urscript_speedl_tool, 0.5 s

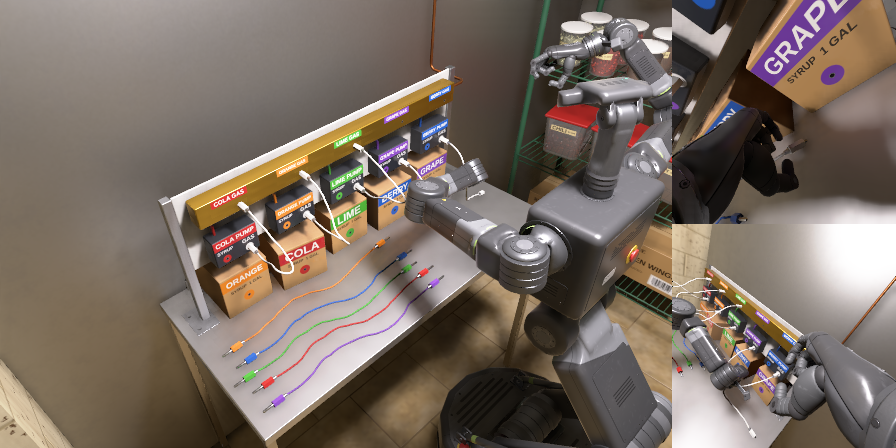R 539 645 1340, -46 88 -12, -86 -41 30, 18, tips 17 24 106, 17 70 108, 6 44 74, -10 40 66, -21 39 59. L 237 1059 1323, -24 97 -6, 79 16 -59, 18, tips 17 -24 106, 17 -70 107, 6 -44 74, -10 -41 66, -21 -39 59. Base. Camera 1103, -4 64 77, 100 6 0

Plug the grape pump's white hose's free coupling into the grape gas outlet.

speedl(in_tool([0.000, 0.000, 0.000, 0.00, 0.00, 0.00]), a=5) # right
rq_move(207) # right
set_thumb([0.000, 0.000, 0.000]) # right
set_index([0.000, 0.000, 0.000]) # right
set_middle([0.000, 0.000, 0.000]) # right
set_ring([0.000, 0.000, 0.000]) # right
set_little([0.000, 0.000, 0.000]) # right
speedl(in_tool([-0.006, -0.024, 0.025, 0.09, 0.03, 0.26]), a=5) # left
rq_move(206) # left
set_thumb([0.000, 0.000, 0.000]) # left
set_index([0.000, 0.000, 0.000]) # left
set_middle([0.000, 0.000, 0.000]) # left
set_ring([0.000, 0.000, 0.000]) # left
set_little([0.000, 0.000, 0.000]) # left
set_base([0.000, 0.000, 0.000])
